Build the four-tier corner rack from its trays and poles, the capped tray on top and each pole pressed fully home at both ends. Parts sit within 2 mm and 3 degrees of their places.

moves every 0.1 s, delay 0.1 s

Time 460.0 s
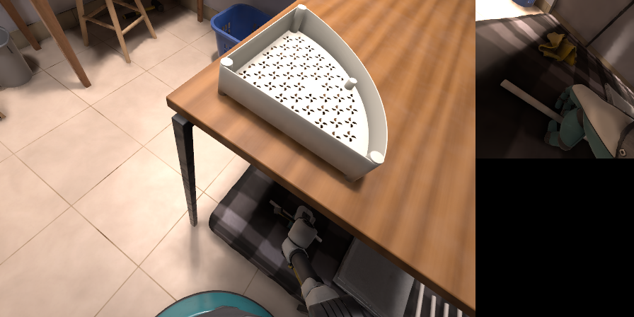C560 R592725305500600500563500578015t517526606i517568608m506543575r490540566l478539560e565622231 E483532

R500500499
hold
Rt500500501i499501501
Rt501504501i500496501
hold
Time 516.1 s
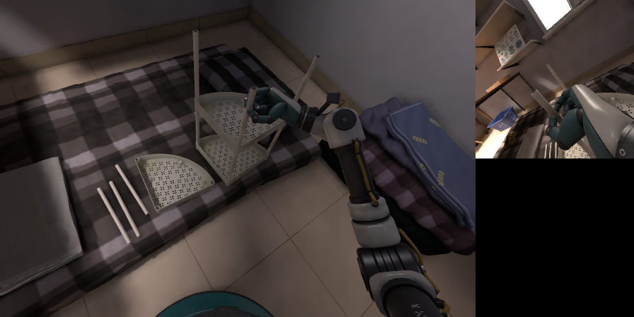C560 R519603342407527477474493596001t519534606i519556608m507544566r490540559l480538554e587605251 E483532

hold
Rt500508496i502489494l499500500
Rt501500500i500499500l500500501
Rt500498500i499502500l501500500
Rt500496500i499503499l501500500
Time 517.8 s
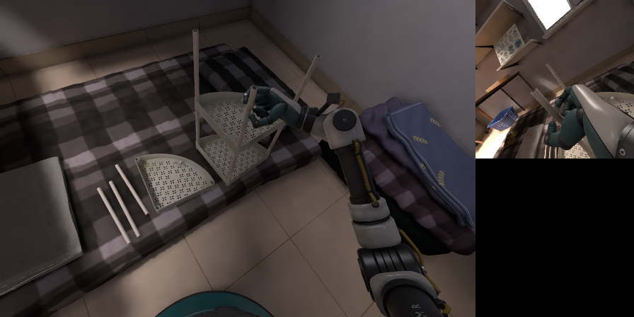C560 R520603342407527477474493596019t517523606i517571608m507543574r490540566l479539560e587605251 E483532

R520496504
R524492505
R524484505
R522475505
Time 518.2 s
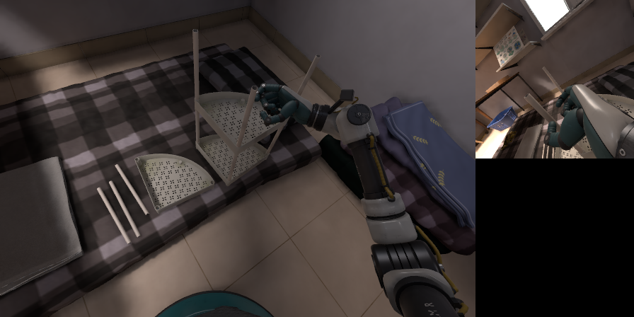C560 R529601344407527477474493596019t517523606i517571608m507543574r490540566l479539560e594599252 E483532

R517471504
R513474503
R508483501
hold
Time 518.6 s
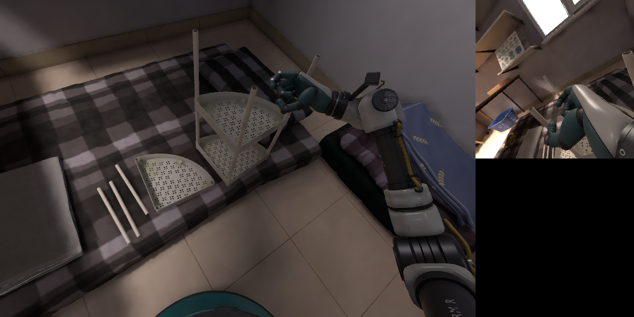C560 R535591346407527477474493596019t517523606i517571608m507543574r490540566l479539560e599593254 E483532

hold
hold
Rt500499501i500501502m500500501
Rt501494509i499508511m499501512r500500503l501500501
Rt501483516i501520516m498511532r499501525l501498514
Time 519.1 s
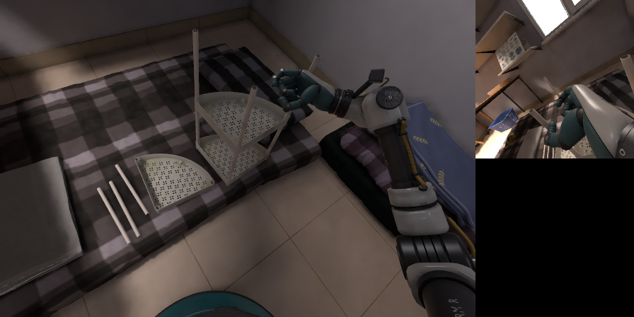C560 R535591346407527477474493596022t517521609i516575613m506543578r490540567l479539560e599593254 E483532

Rt501473515i502527513m498539546r496527551l499510538
Rt499474507i504520505m498559535r497555549l493542546
Rt498482500i504509500m500549515r499557526l492562526
Rt497492499i503504499m500522501r501539504l495549503
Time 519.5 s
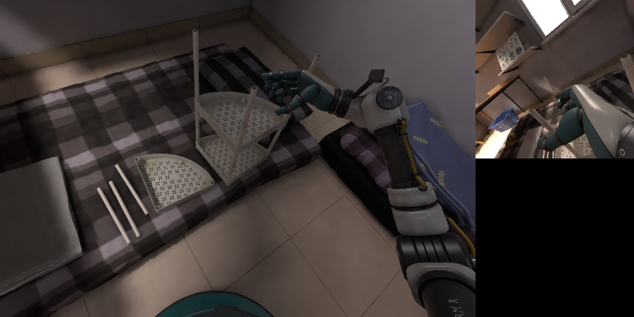C560 R535591346407527477474493596093t517491624i520601626m504598626r487589624l473578610e599593254 E483532

Rm500508499r500518498l499525493
Rl500510496
Rr500503499
Rl500502499
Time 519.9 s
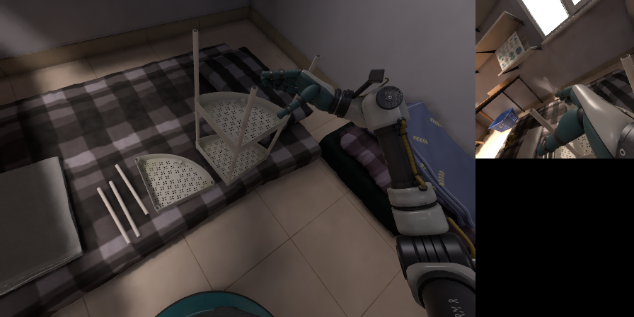C560 R535591346407527477474493596096t515488623i521605624m504606625r487606622l472604603e599593254 E483532

R503502498500500499500t500511501i500488501m500487500r500488500l500492504
R508510495498499497500l500490505
R514520491497498495500t500514500i500488500m500488500r500489500
R518530486497497493500t500512500i500489500m500488500r500488500l501492503
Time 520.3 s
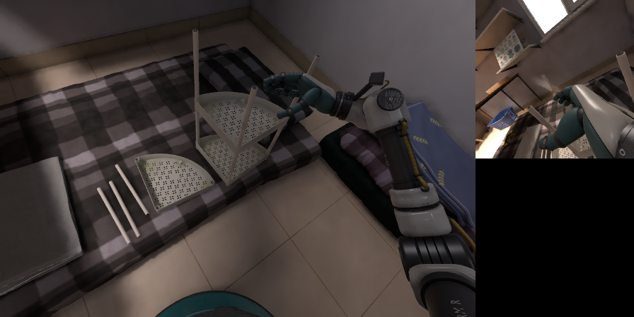C560 R538596344408530475472496596077t515500624i521592626m504593625r487594622l472594607e601592253 E483532

R519536481497496491500t500513500i500488500m500488500r500488500l501489502
R519540476497495490500t500514500i500489500m500488500r500488500l500489501
R514542472499494490500t500501500i500498500m500497500r500494500
R507543470502494490500t501509500i500496500m500498500r500494500l500495500
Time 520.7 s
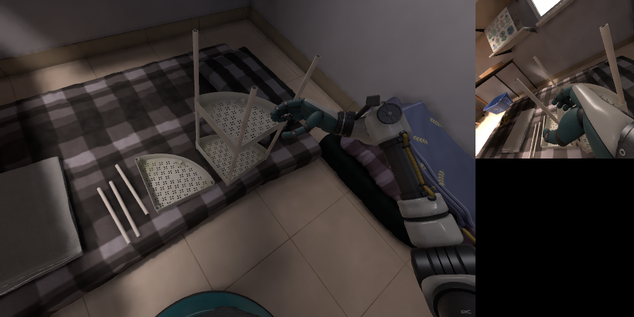C560 R546613335414540468466504594050t515514624i521580626m504580625r487580622l472582609e605591247 E483532

R499543469504494491500t500503500i500495500m500495500r500495500l500496500
R493543468506494492500m500495500l500496500
R487543469509495493500t500501500i500498500m500499500l500498500
R483542471512497494500t501515497i500492498m500497499
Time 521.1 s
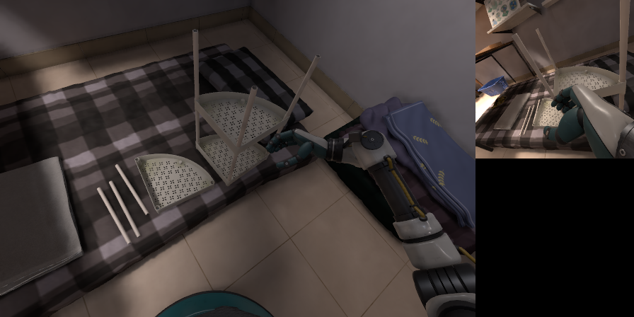C560 R544632322422553465459500591042t515518624i521575626m504576625r488575622l472577609e605596239 E483532

R480544473513499495500t500501500i500499500m500498500
R480545476513500496500
R481547479512501496500
R483548481511502496500
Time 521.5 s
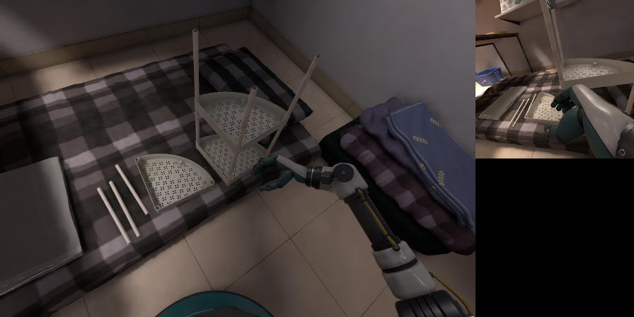C560 R536652313426563475458487590039t515520624i521574626m504574625r488575622l472577609e598606227 E483532

R485547483509502495500
R487545483507502495500
R489537485505501496500
R492529488503501497500
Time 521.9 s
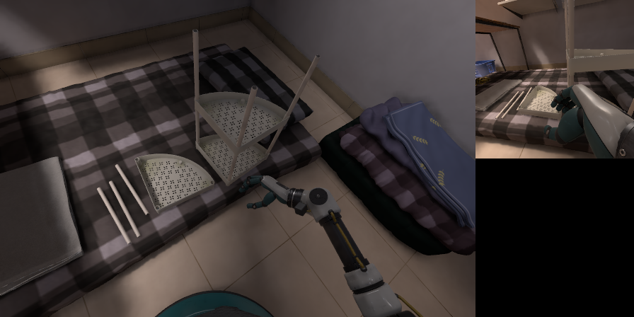C560 R530672307430569484459480589040t515519624i521574626m504574625r488575622l472577609e586615220 E483532

R495516493502500498500
R498506496
hold
hold
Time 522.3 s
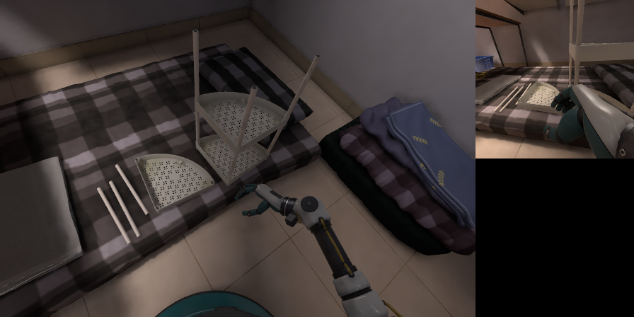C560 R529676305431571485459479589040t515519624i521574626m504574625r488575622l472577609e584616219 E483532

hold
B502507502
B506518507
B510531513
B514543519
